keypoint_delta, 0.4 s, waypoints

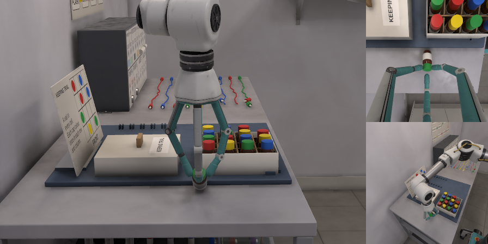R 21 351 976, 0 100 9, 85 5 -52, 24, tips 0 -19 200, 16 11 199, -14 8 199. Base. Camera 403, -1 25 97, 100 2 0

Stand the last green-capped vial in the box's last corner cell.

R500467480513493531488496547t500503499i499498499m500501500 B500500500
